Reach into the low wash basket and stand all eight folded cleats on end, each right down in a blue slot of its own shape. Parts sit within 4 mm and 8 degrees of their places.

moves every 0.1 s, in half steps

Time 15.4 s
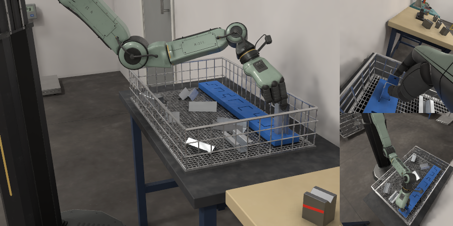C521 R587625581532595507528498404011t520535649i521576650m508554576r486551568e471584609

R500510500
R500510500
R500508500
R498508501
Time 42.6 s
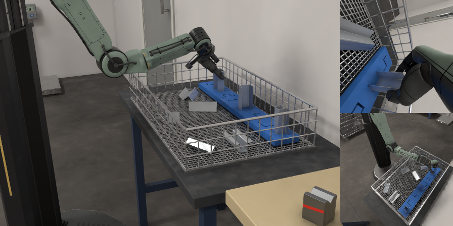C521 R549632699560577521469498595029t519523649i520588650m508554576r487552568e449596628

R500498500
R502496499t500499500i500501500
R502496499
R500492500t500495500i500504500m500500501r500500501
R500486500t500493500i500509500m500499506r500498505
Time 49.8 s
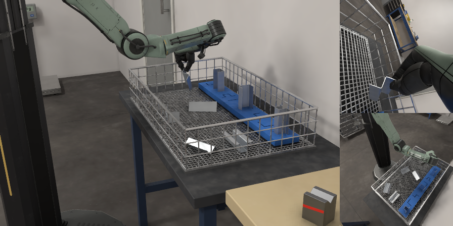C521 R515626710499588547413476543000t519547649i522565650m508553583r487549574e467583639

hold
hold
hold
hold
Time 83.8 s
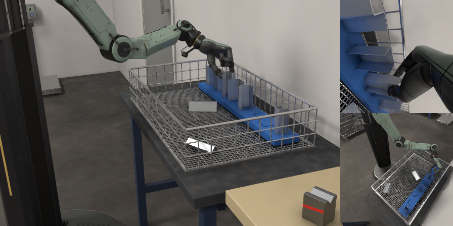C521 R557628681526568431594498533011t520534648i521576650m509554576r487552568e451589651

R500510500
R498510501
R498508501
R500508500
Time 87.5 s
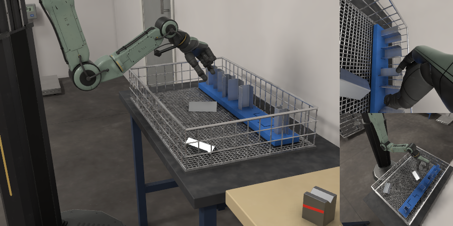C521 R536623666552583479537500593045t520512649i520600650m508553589r487549580e424605619

R470568471504462511500
R478566478502470508500
R488556486501484506500
R494540494500494504500
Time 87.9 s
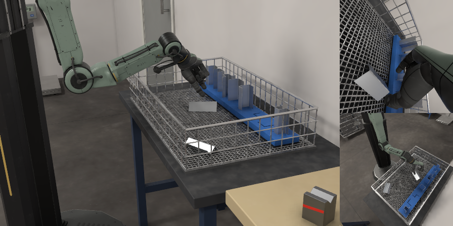C521 R530637661550586493516499599045t520512649i520600650m508553589r487549580e420605615

R497520499
R497506499498500501500
hold
hold
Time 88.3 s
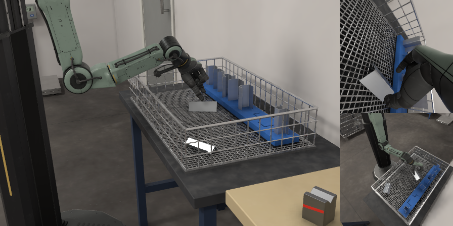C521 R530640661549587493515500599045t520512649i520600650m508553589r487549580e420605615

R502516499
R502532499
R502542499500498500500
R500544500
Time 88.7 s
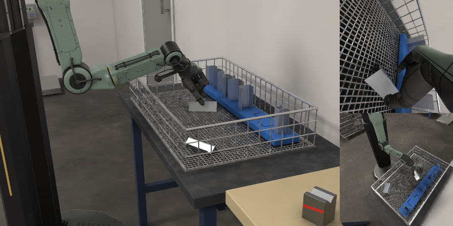C521 R530646661549587493514500599045t520512649i520600650m508553589r487549580e419605615

R499538498
R499528498
R500514500
hold
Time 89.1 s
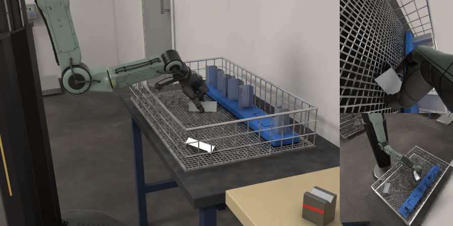C521 R530652661549587493514500599045t519512649i520600650m508553589r487549580e419606615

R500500500
hold
Rt500502500i500498500
Rt500506500i500495500
hold
Rt500505500i500495500
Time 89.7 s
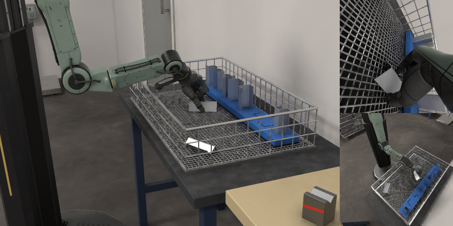C521 R530652661549587493514500599038t519517649i520595650m508553589r487549580e419606615

Rt500504500i500495500
Rt500504500i500495500
Rt501504500i500495500
Rt501504500i500501500
Ri500501500
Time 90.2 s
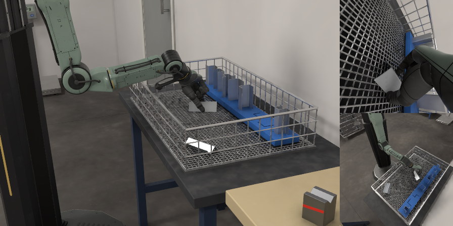C521 R530652661549587493514500599032t519522649i520592650m508553589r487549580e419606615

Rt500502500i500496500m500500499r500500499
R501500497t500502499i500494499m500500497r500500497
R503500489500506500500t500503499m500500496r500500496
R503502477500512500500t501504500m500500496
R503502466500520500500m500500496r500501497
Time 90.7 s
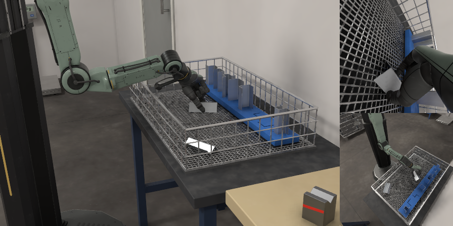C521 R531652658549587491518500598029t519523648i519589650m508553585r487549576e418606615

R504502459500526500500
R504502459499530498500i501496500r500501498
R504500463499532498500
R503500468500534500500
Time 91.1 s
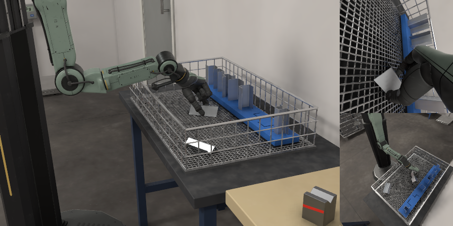C521 R531652649546587480540500592029t519523649i520589650m508553583r487550574e413606613

R505502472500534500500
R505502476498534501500
R504502479498534501500
R504500484499534498500
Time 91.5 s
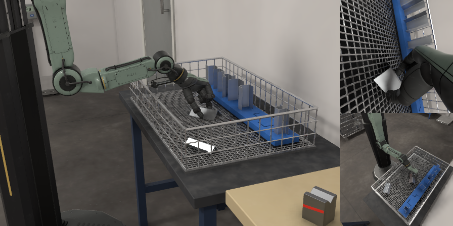C521 R532652643539587469562500578029t520523649i520589650m508553583r487550573e411606613

R504500486499536498500
R505500488500536500500t500504499i500496500
R505498488500534500500
R502498492499528498500
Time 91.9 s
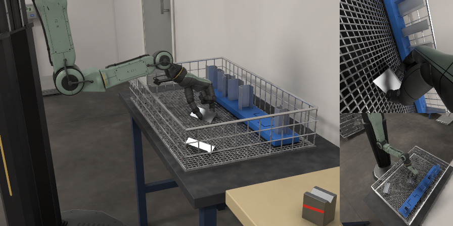C521 R532652639529587460581500558026t519525648i520587650m508553583r487550573e412606614

R501500495499520498500t500503500i500496500
R501502497500510500500
R502502499498504501500t501503500
hold
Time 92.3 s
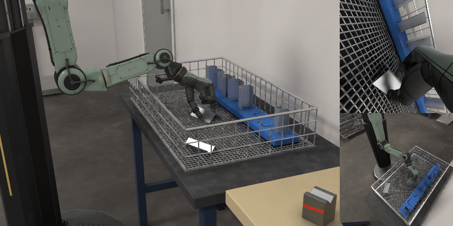C521 R532651639525586457587499550025t518525648i519586650m508553583r487550573e414606615

hold
R499502498t501502500i500498500
Rt500501500i500499500
R500500500t500499500i500501500
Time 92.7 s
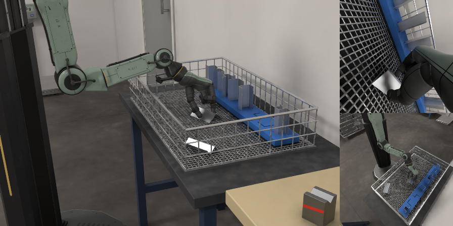C521 R532651639525586456587500550025t518525649i519586650m508553583r487550573e414606615

hold
R500498500t500498500i500501500
R499496498i500501500
R500492500t500496500i500503500
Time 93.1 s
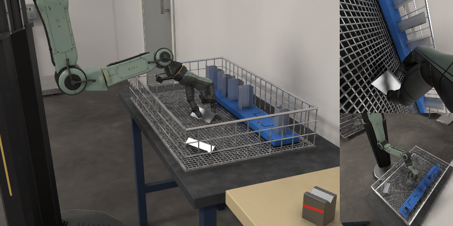C521 R532651638525586456587500550027t518524649i519588650m508553583r487550573e414606615

R500488500t501493500i500507500m500500502r500499502
R500476500t501491500i500510500m500500503r500499504
R500468500t501492500i500509500m500500505r500499505
R500466500i500505500m500500504
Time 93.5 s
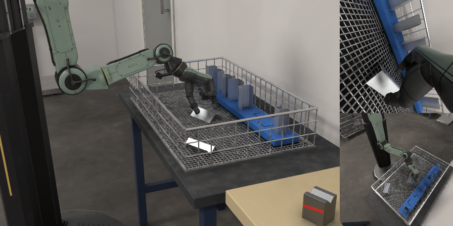C521 R532646638525586456587500550041t519515649i519597650m508553586r487549577e414606615

R500470500m500500503r500500502
R502478499m500500502r500500501
R502486499r500500501
hold
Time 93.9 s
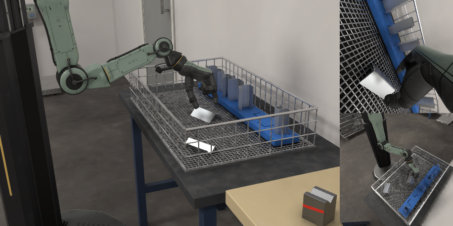C521 R532641638525586456587500550044t519513649i519599650m508553589r487549579e415606615

R500498500
hold
hold
R496492505495498503500t500502500i500499500
R493484511488494507500t500506500i500496500
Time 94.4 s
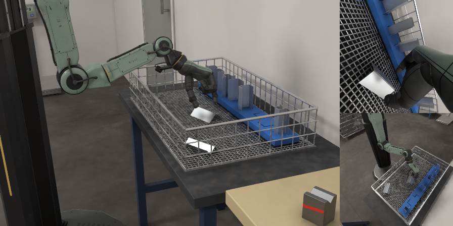C521 R532640639525586455586502551044t519513649i519599650m508553589r487549580e415606615

R487478517478490513500t500509500i500492500
R483478522469488518500t500511500i500490500
R478482526464486521500t500511500i500489500
R475490528462484522500t500510500i501489500
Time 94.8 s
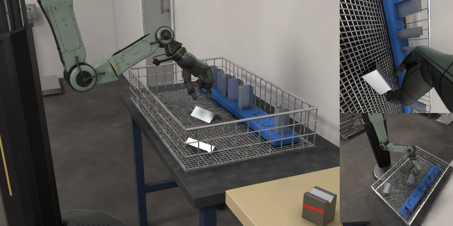C521 R528635643520577439580524556027t519525649i520588650m508553589r487549580e422605620

R473498529459484521500t500509500i501489500
R472504528459484521500t500509500i501493500
R472512528459484521500t500508500i500493500
R472520528460486519500t500503500i500495500
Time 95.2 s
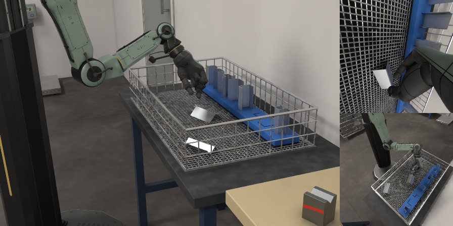C521 R522635648518558420566553553010t519536649i521578651m508553589r487549580e428603627

R476528526465488516500t500503500
R480534521470490513500t500503499i501495499m500500499r500500499
R488534511482494508500t500501500i500499500m500500501r500500501
R493532504493498504500t500501500r500500501
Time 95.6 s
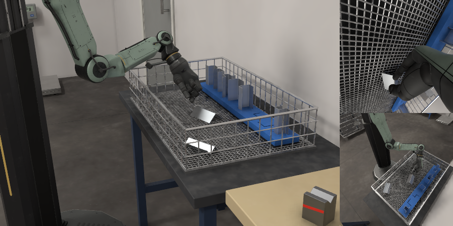C521 R518641652519540410557570543004t520539648i521572650m508553589r487549579e430602633

R498520501m500500501
hold
Rr500500499
hold
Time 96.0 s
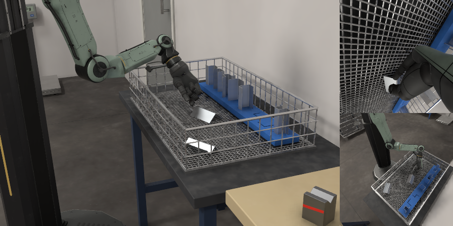C521 R517644652519540410556571543005t519539649i521573651m508552590r487549580e430602633

R500502500
R503512498
R506524494
R513528486
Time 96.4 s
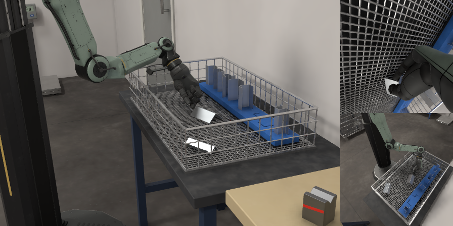C521 R518648651519540410556571543005t519539649i521573651m508552590r487549579e430602632

R516524479
R516516479
R513506483
R508502486
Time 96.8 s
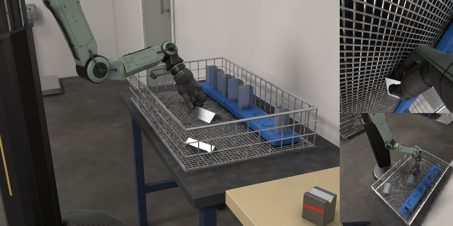C521 R522650647519540410556571543005t519539649i521573650m508552590r487549579e431602631

R506502490i500501500
R504500495
Ri500502500
Ri500503500
hold
Rt500502500i500500501
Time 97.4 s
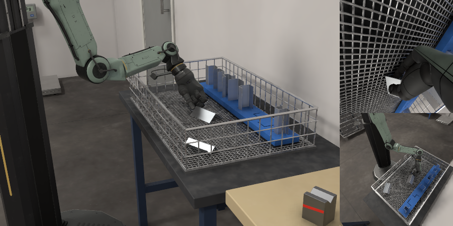C521 R522650646519540410556570543004t519539649i521572650m508553590r487549579e431602631

R500502500t500505500i500498501
Ri500496500
Rt500505500i501494500
Rt500504500i501494500
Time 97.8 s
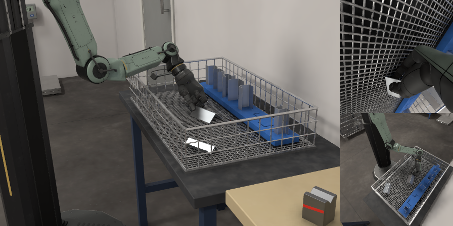C521 R522651646519540410556571543000t520545649i522568651m508553590r487549579e431602631

Rt500504500i501494500
R500498500t500504500i500498499
R500494500t500501500i500498499
R502488499t500503498i501494498m500500498r500500499
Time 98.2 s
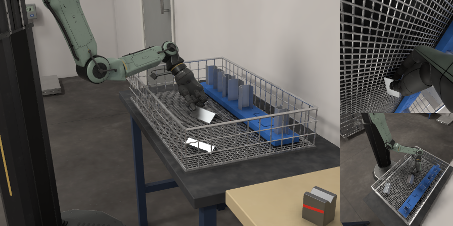C521 R522650646519540410556571543000t520547649i522566651m508553590r487549579e431602631

R502478496507502496500t500503498i501492498m500499496r500500497
R503470494514504492500r500500496
R506470490519506489500t500504499i500495499m500500496
R507472489526508485500m500500496r500500497
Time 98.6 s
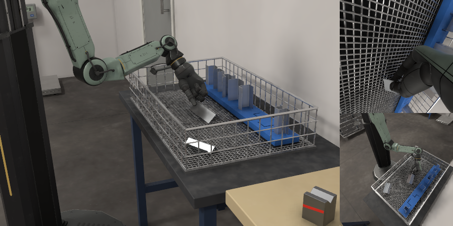C521 R523644645519549415562561549000t519546648i522564651m508552585r487549575e429603628

R507474489529508483500t501505499r500501497
R506476487528508484500m500501497
R506478487528508484500
R506480487529508483500
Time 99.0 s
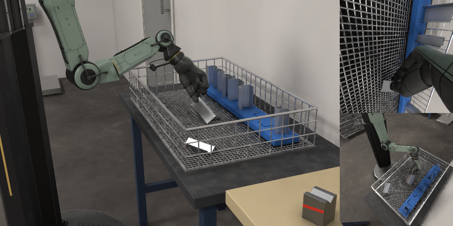C521 R525639643522565427572539557000t519546648i522564651m508553582r487550573e423605622

R505480488529510483500
R505480488528510481500
R505480488528508481500
R505480488529508483500
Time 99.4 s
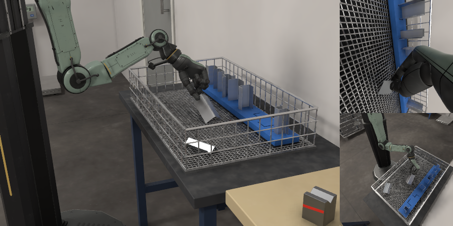C521 R526636641527577442580515558000t518546648i522564651m508553581r487550573e416606617

R505480488529508483500
R505480488528508481500
R505480488527508482500
R505478488528508484500
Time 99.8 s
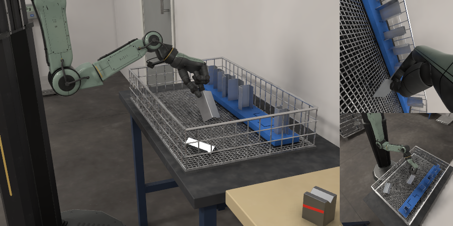C521 R527632639534583456584495554000t519546648i522564651m508553581r487550573e409606613

R503476489528508484500
R501474490523506484500
R502476492515504489500t503505499r500500499
R501482495509502495500
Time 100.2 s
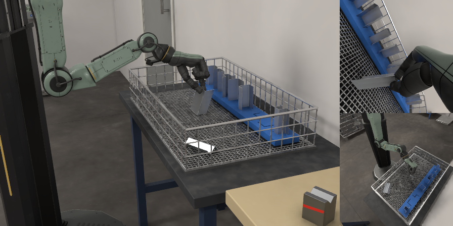C521 R528627637541586469585477547000t519546649i522564651m508553581r487550573e403606611

R502488499
hold
hold
R498500501
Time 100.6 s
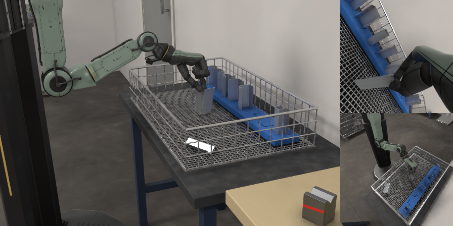C521 R529625637541586470585476547000t520546649i522564651m508553581r487550572e403606611

R500498500t501506498i501494498
R507490496499502498500t501511496i502490496m500500499
R516480488t501514495i502486495m500500497r500501498
R530472476499504498500m500500497r500501497
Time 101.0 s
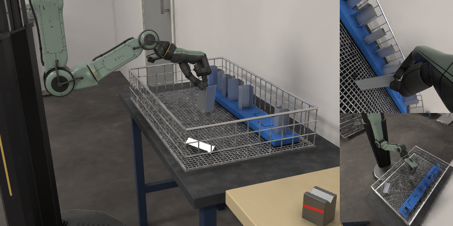C521 R531622635542585469585475546000t520547648i522564651m508553579r487550571e404606611

R546468464496508498500m500500497
R563466454494510494500m500501497r500501498
R575468445494510494500
R580472439493510495500
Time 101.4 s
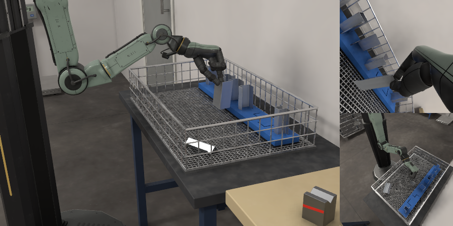C521 R546615624542583463587474541000t520547648i522563651m508554576r487551568e416606614

R584476437492512493500
R584484437492512493500
R584490437492512493500
R580498439492512493500
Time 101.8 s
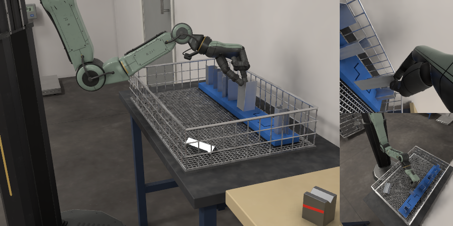C521 R565612609541579454590473534000t520547648i522563651m508554576r487551568e432603615

R575506442492510493500
R562518455494508494500
R544528468495506496500
R523532484
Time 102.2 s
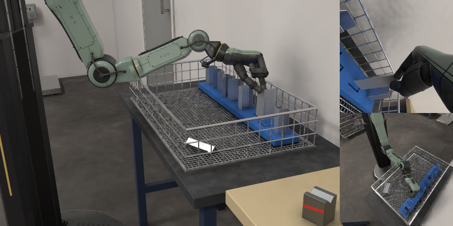C521 R577617599540576449591472530000t520547648i522563651m508554576r487551568e443600613

R507530496498500497500
R498518501
hold
hold
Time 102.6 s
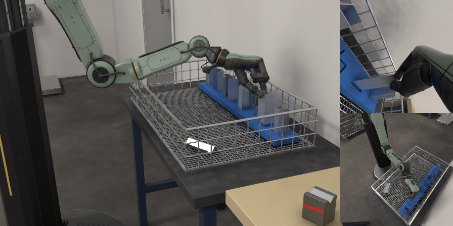C521 R577620599541575448591471530000t520547648i522563651m508554576r487551568e442600613

hold
hold
R500500500500502500500
R501502497
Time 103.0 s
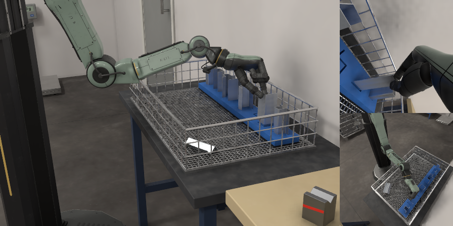C521 R577620599541575448591471530000t520547648i522563651m508554576r487551568e442600613

R502504496500502500500
R502504496
R502506499
R500508500
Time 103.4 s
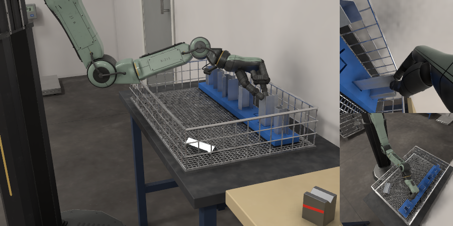C521 R578622598540575448591471529000t520547648i522563651m508554576r487551568e443600613

R498508501
R498508501
R499510503497500499500
R499510503
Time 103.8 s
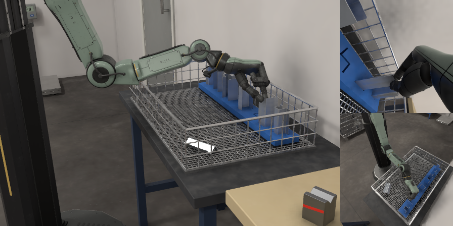C521 R577624599541574447591471529000t520547648i522563651m508554576r487551568e442600613

R498508504496500498500
R499508505496500498500
R498510504
R498510501
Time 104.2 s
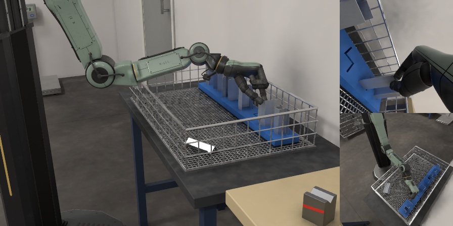C521 R577626599541573445591471530000t520547648i522563651m508554576r487551568e441601614

R500510500
R502508499
R500506500
hold
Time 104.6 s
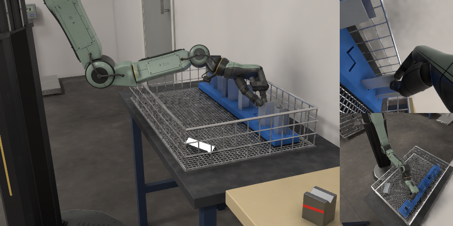C521 R577628599541573445591471530000t520547648i522563651m508554576r487551568e441601614

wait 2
Rt501509497i502490496
Rt500503499i500497499
R500500500t500499500i500501500
R500498500
Rt500499500
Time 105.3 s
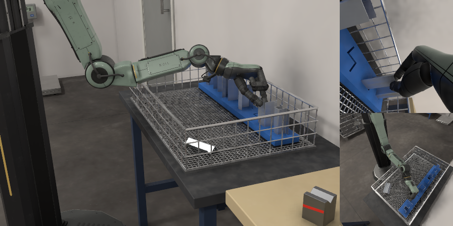C521 R577628599541573445591471530000t519546648i522565651m508554576r487551568e441601614

R502496499t500499500i500501500
R502490499t500497500i499503500
R500486500t501492500i499509499m500500502r500499504
R500478500t500492500i499509499m500498508r500498507
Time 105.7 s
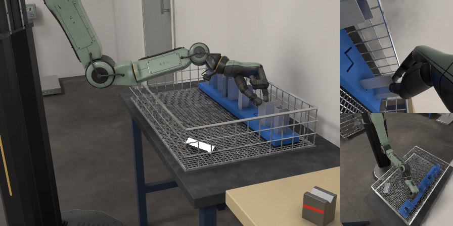C521 R577625599541573445591471530003t520541648i521570650m508554577r487551570e441601614

R501470502t500495500m500499505r500497508
R500470500i500503500m500499508r500499506
R500474500m500500506r500499504
R500484500m500500506r500500503
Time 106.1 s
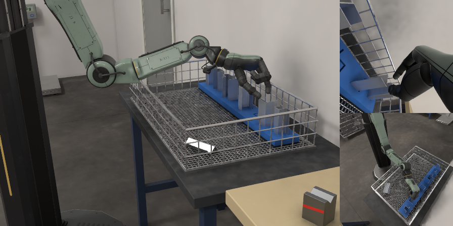C521 R577619599541573446591471530007t520537648i521575650m508552587r487548578e442600614

hold
Rm500500502
hold
R499500498t500497500i499503500
R488494491502496503500t500494500i499506500
R473492481504492507500t500491500i499509500
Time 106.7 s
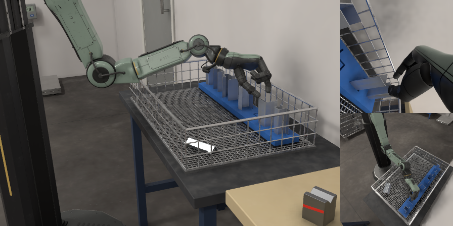C521 R576618599541574446591472531011t519535648i521578650m508552590r487548579e442600613

R452502465509488511500t500489500i499510500
R436514454511482515500t500489500i499511500
R427522445511478519500t500488500i499511500
R422526441512476521500t500490500i500510500
